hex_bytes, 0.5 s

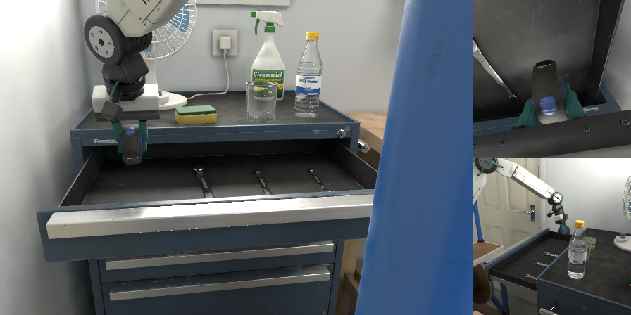R -202 232 688, -7 94 33, -97 0 -22, 32. Camera 346, 1 35 94, 100 -2 0

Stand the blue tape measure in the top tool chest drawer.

983803B8E8467F08BDFFF
